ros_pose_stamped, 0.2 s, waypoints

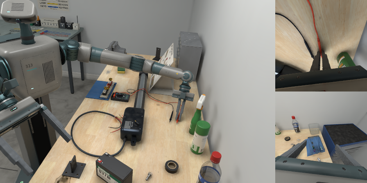R 736 -321 1253, 81 15 -57, 18 -98 0, 128. L 750 488 917, 18 -50 -85, 94 33 0, 8. Base. Camera 1174 -518 1721, -51 69 -51, 78 62 6
right_pose: {position: {x: 0.7356, y: -0.3210, z: 1.2529}, orientation: {x: -0.884, y: -0.079, z: -0.460, w: 0.042}}
right_gripper: {position: 0.1280}
left_pose: {position: {x: 0.7501, y: 0.4882, z: 0.9165}, orientation: {x: 0.556, y: 0.785, z: -0.157, w: 0.224}}
left_gripper: {position: 0.0082}
base: {forward: 0.0000, left: 0.0000, turn_left: 0.000}

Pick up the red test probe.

right_pose: {position: {x: 0.7354, y: -0.3215, z: 1.2529}, orientation: {x: -0.882, y: -0.079, z: -0.463, w: 0.044}}
left_pose: {position: {x: 0.7501, y: 0.4861, z: 0.9165}, orientation: {x: 0.554, y: 0.785, z: -0.162, w: 0.227}}
left_gripper: {position: 0.0001}
base: {forward: 0.0000, left: 0.0001, turn_left: 0.000}
